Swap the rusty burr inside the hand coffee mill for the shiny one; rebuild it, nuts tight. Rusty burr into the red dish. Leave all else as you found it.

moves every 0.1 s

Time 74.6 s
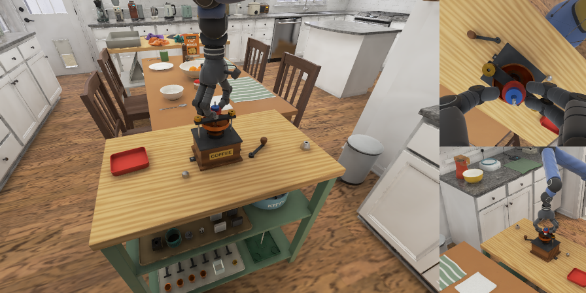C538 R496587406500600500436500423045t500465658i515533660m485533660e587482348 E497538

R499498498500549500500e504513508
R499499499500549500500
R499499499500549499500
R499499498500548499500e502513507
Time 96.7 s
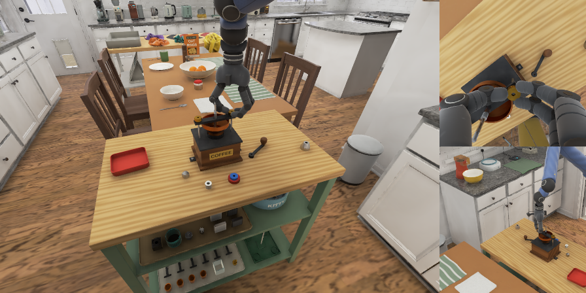C538 R510593411500600499597500475011t500480657i515514659m485513659e582464334 E497538

R499498500500459500500
R499498500500480501500
hold
hold
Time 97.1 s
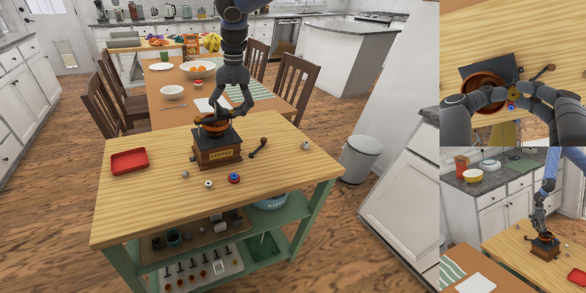C538 R510593411500600500600500503011t500480657i515514659m485513659e580461332 E497538

R499498500501502500500t500511495i500491496m500491496
R499498500501503500500t500504499i500497499m500497499e505507505
R499498500500505500500t500499500i500501500m500501500e508511508
R500499500500507500500t500498499i500502499m500502499e509513510
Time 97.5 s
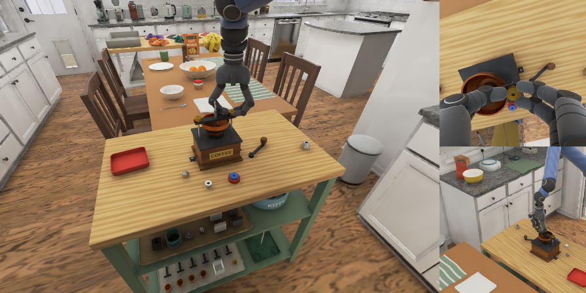C538 R510592411500600500600500498015t500478658i515516660m485515660e582462333 E497538

R499499500500510500500t500497499i500503499m500503499e511515512
R499499500500516500500
R499499499500530500500
R499498499500544499500t500501500
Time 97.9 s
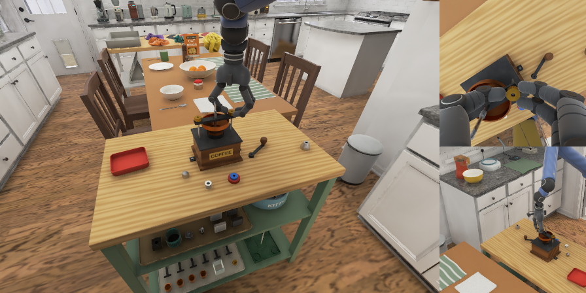C538 R510592411500600500593500464019t500476657i515518659m485518660e586467336 E497538

R499499499500550499500
R499499499500551500500e510517512
R499499499500551500500t500501500
R499498499500551499500
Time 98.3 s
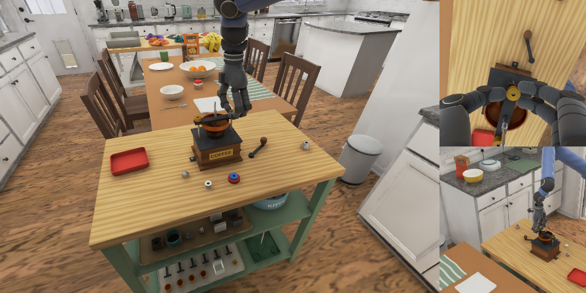C538 R510592411500600500543500410018t500477658i515518659m485518660e591474341 E497538

R499499499500551499500m500499500
R499499499500550500500e507515509
R500499499500550500500
R500499498500551499500
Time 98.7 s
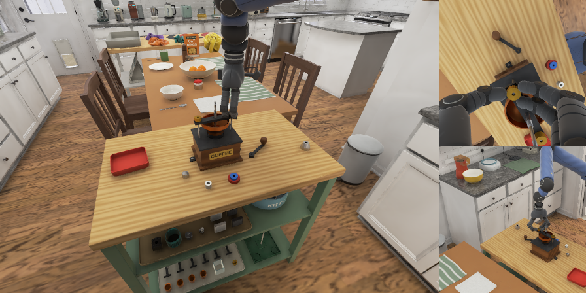C538 R510592411500600500478500402018t500478658i515518659m485518660e595480344 E497538

R500499498500548499500
R499499499500530499500e502508505
hold
hold
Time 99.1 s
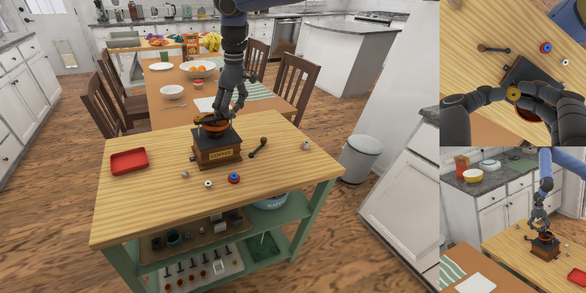C538 R511592411500600500437500422018t500478658i515518659m485518660e597484346 E497538

hold
R499499499500498500500t500500501i500497501m500498500
R499499499500497500500t500506498i500496499m500496498
R499499499500496500500t500512494i500492496m500491495
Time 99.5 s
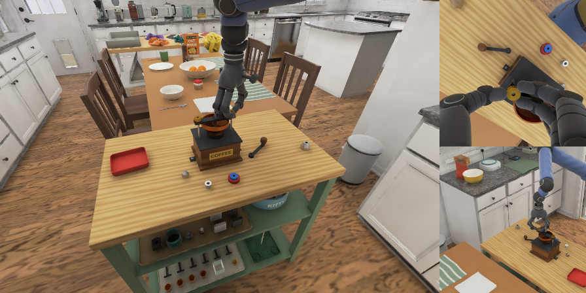C538 R511592411500600500440500420015t500479658i515516659m485516659e596484346 E497538

R499499499500494500500t500515492i500490494m500489494
R499498499500490500500t500513493i500491495
R498498498501484500500t500514493i500490495m500489495
R498498498501470500500m500488495
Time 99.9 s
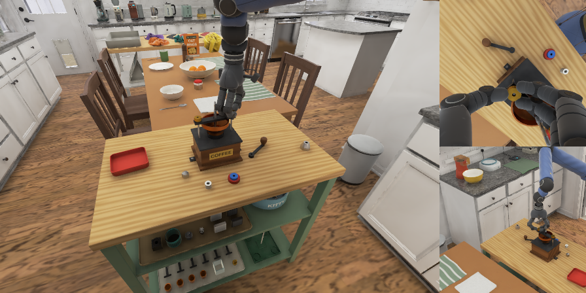C538 R511593411500600500457500410012t500481657i515515658m485515658e596483345 E497538

R498497499500457500500t500513494i500490496m500489496e492489495
R498498499500450500500t500512494i500491497m500490496
R498498498500448500500t500511495i500492497m500491496e491486493
R499498498500449500500t500510495i500492496
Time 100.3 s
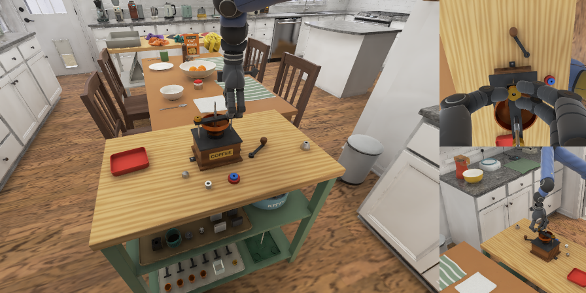C538 R510593411500600500528500404012t500481658i515515659m485515659e593477343 E497538

R499498498500449500500t500509496i500494497m500492497e490487492
R499498498500449500500t500508496i500495497m500493497
R499498498500449501500m500494497e489487492
R499499499500450501500t500507496i500496498
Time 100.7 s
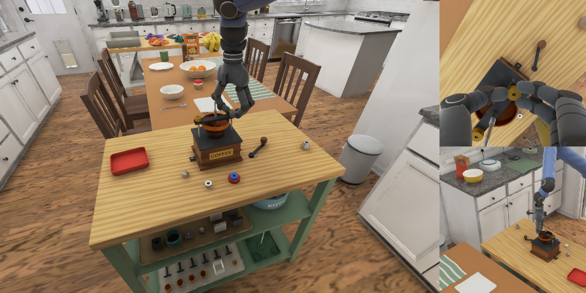C538 R510592411500600500586500450012t500481658i515516659m485515660e588470339 E497538

R499499498500449500500t500507497
R500498499500452500500i500495498
R500499499500470500500
hold
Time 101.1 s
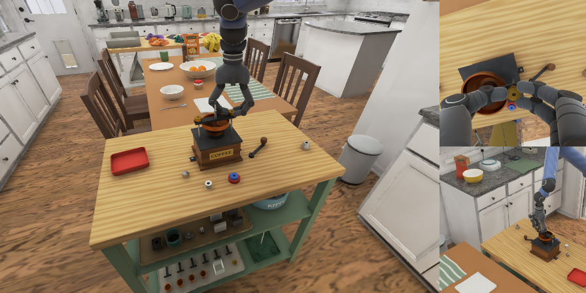C538 R510592411501600500600499501013t500480658i515516659m485515660e584465336 E497538

hold
hold
R499499499500502500500t500504498i500498499m500497499
R499499499500503500500t500501500i500500501m500499500e505507505
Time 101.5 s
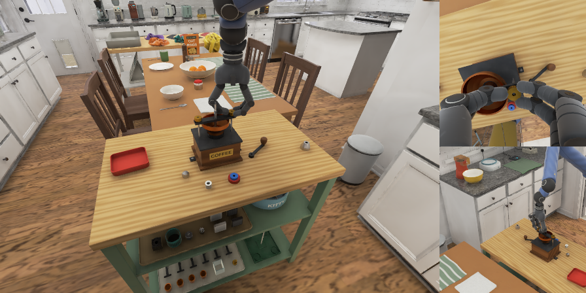C538 R510592411501600500600499501013t500480658i515516659m485516660e584465335 E497538

R500499499500505500500t500498500i500501500m500501500
R500499499500506500500t500497500i500503500m500503500
R499499499500510500500
R499499499500516500500
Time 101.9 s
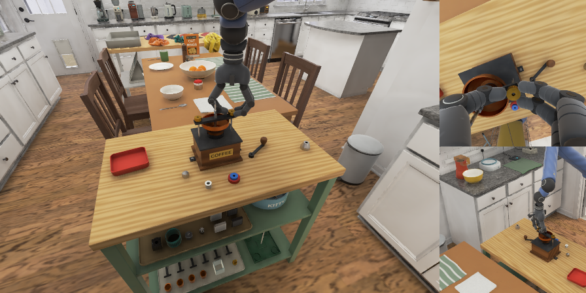C538 R510592411500600500599500488019t500477658i515519660m485519660e586467337 E497538

R499499500501530500500
R499499500501543500500
R500499499500549500500t500501500m500501500e510516511
R499499499500551499500
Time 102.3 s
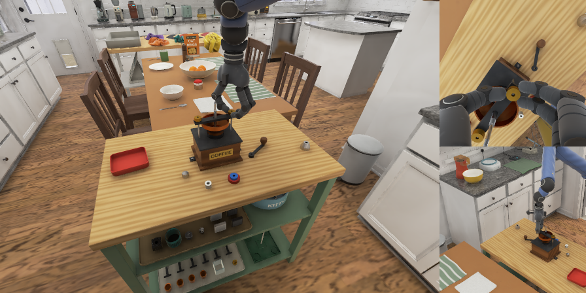C538 R510592411500600500574500432019t500477658i515519660m485519660e590473340 E497538

R499498499500551499500
R499498499500551500500
R500499499500551500500e508516509
R500499499500550499500
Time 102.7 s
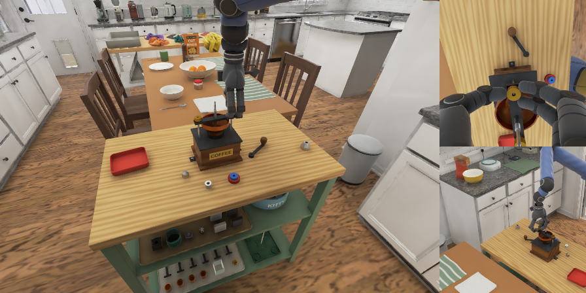C538 R510592411500600500506500400019t500478658i515519660m485520660e594479343 E497538

R499499499500550499500
R499499499500550499500e507515509
R500499498500547500500
R499499498500530500500
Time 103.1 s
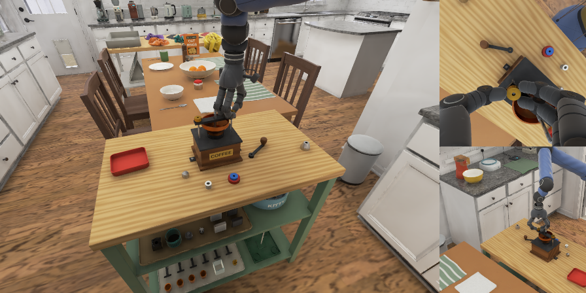C538 R511592411500600500441500419019t500478658i515519660m485520660e597485347 E497538

R499499498500511499500
R499499499500502499500
hold
Ri500497500m500496500
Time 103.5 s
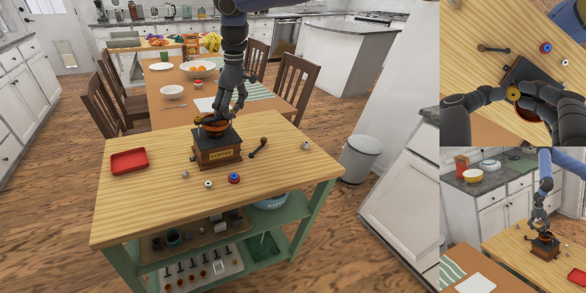C538 R511593411500600500437500422019t500478658i515519660m485520660e597486347 E497538

R499498499500498500500t500504499i500498499m500497499e498497498
R499498499500497500500t500510496i500493497m500493497e496493496
R499498499501496500500t500515492i500489494m500489494e497494497
R499498499500494500500t500516491i500488494m500487493
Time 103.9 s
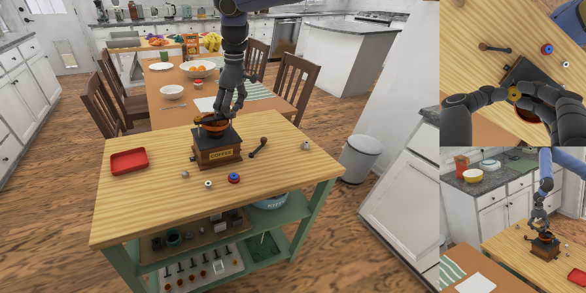C538 R511593411500600500441500419012t500482657i515516658m485517659e596483346 E497538

R498498498500490500500i500488494m500487493
R498498498500485500500t500514492i500489495m500488494
R498497498500472500500t500513493i500491496m500489495
R498497499500458500500t500512494i500492497m500490496e493489495
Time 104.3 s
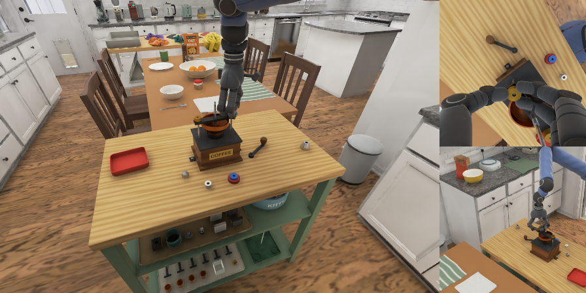C538 R510592411500600499470499405011t500482658i515515659m485516659e595481345 E497538

R498498498500451500500t500511494i500493497m500491496
R498498498500449500500t500510495i500494497m500491496e491487493
R498498498500449501500t500509495i500494497m500493496
R498498498500448501500t500508496i500495498m500493497e491487492
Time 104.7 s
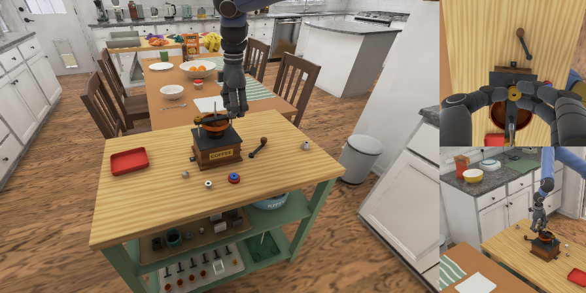C538 R510592411500600499544499410012t500481658i515515659m485516660e592475342 E497538

R499498498500448500500t500507496i500496498m500494497
R499498498501449500500
R499498498500449501500e489487491
R499498498500449501500t500507497
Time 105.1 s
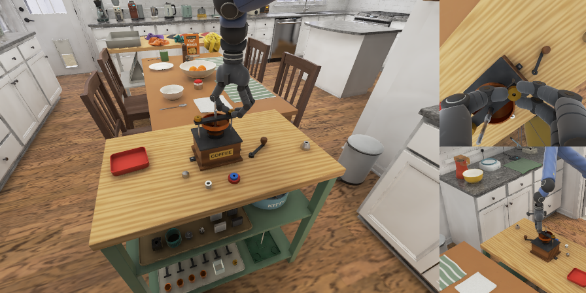C538 R510592411500600499594500465013t500481658i515516659m485516660e587468337 E497538

R499498498500452500500
R500498498500468500500
hold
hold
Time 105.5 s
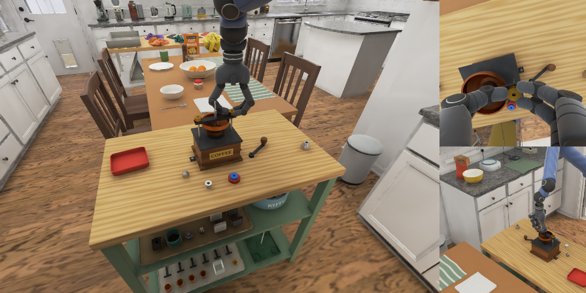C538 R510592411500600499600500503013t500481658i515516659m485516660e583464335 E497538

hold
R500499499501502500500t500504498i500497499m500497498
R500499499501503500500t500501500i500499500m500499500e506507506
R500498499500505500500t500499500i500501500m500501500e506509507
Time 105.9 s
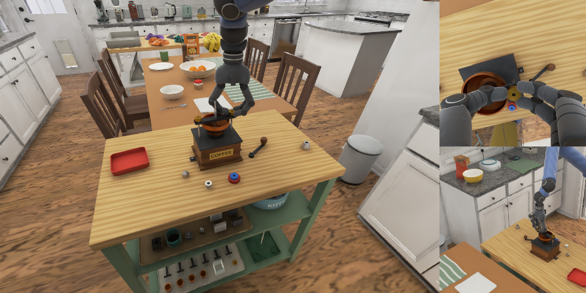C538 R510592411500600500600500500014t500480659i515516659m485517660e585465335 E497538

R499499499500507500500t500497500i500503500m500503500e503507506
R499499499500510500500
R499499499500515500500
R499499499500529500500
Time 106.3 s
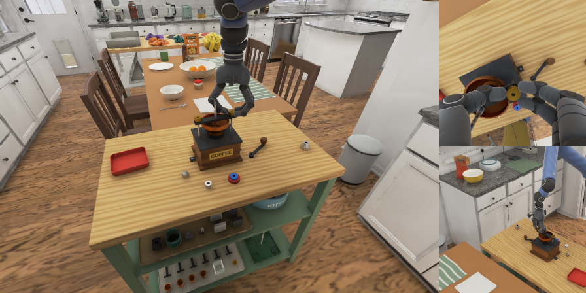C538 R510592411500600500598500480019t500477659i515519659m485520660e586468337 E497538

R499499500500544500500
R500499500500550499500t500501500i500501500m500501500e509516511
R500499499500551499500
R498498499501551499500i500501500
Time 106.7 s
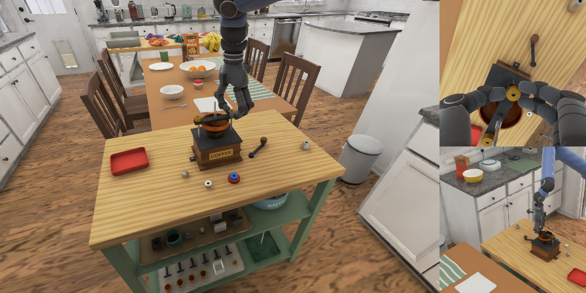C538 R510592411500600500559500419020t500478659i515519660m485520660e591474341 E497538

R499498499501551500500e509516510
R500499499500550500500
R500499499500550500500
R499499499500550499500e506516510
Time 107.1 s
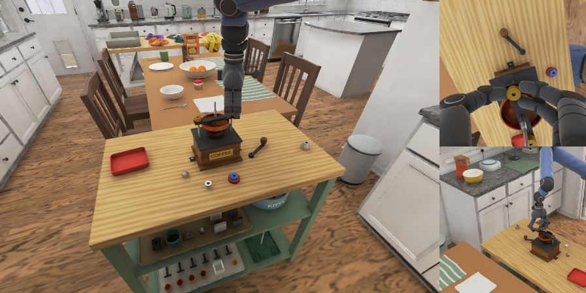C538 R510592411500600500488500401020t500478659i515520660m485521660e595480344 E497538

R500499498500550499500
R499499498500547499500e504513507
R499499498500530500500
R499498499500511500500
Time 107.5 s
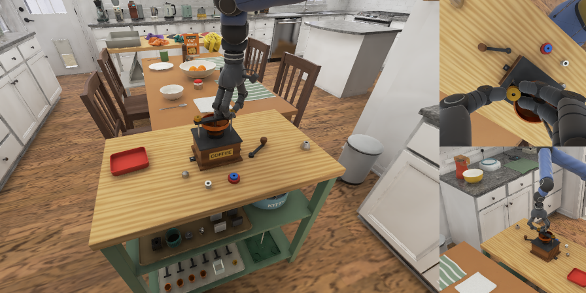C538 R511592411500600500438500422020t500478659i515520660m485521660e597485346 E497538

R499498499500502500500
R499499499
Rt500504500i500497501m500496500
R499499499500498500500t500502499i500499500m500498499e497498500
R499499499500497500500t500507497i500495498m500495498e495494498
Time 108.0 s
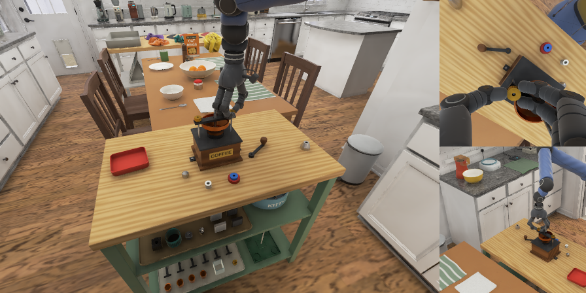C538 R511592411500600500438500421016t500480659i515518660m485519660e597484346 E497538

R498498498500496500500t500512493i500491495m500491495e496495498
R499498498500494500500t500516490i500488493m500487493
R498498499500490500500t500515491m500489494
R498497498501485500500t500516492i500489495m500489495
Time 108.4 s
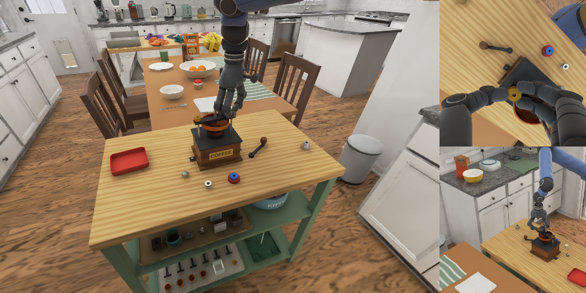C538 R511593411500600499446499416012t500482657i515516658m485516658e596482345 E497538

R498497498501472500500t500514493i500490496
R498497498500458500500i500491496m500490496e492489495
R498497498500450500500t500512493i500492496m500491496
R498497498500449500500t500511494i500493497m500492497
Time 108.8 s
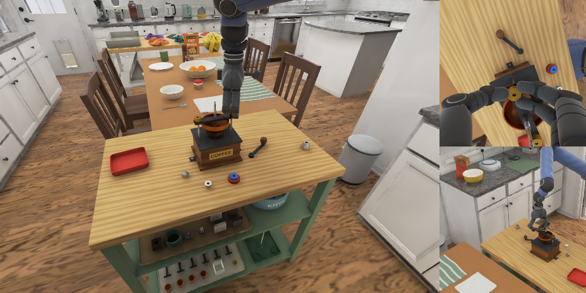C538 R510592411500600500497500400012t500482658i515516659m485516659e593478343 E497538

R498498498500448500500t500510495i500494497m500493497e489487493
R498498498500448500500t500509495
R499498498500449500500t500508496i500495498m500494497
R499498498500449501500e490486491
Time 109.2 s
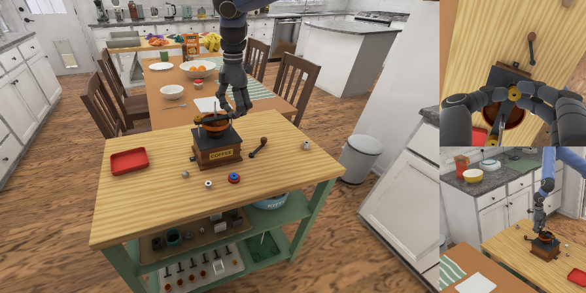C538 R510592411501600499567499426012t500482658i515516659m485516659e589472339 E497538

R499498498500449501500
R500498498500448500500
R500498498500451500500
R500498499500468501500
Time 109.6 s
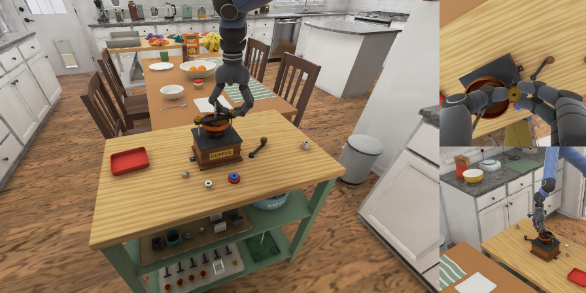C538 R510592411501600499600499491012t500482658i515516659m485517659e583465335 E497538

R500498499501487501500
hold
hold
R500498499500502500500t500507497i500496498m500496498
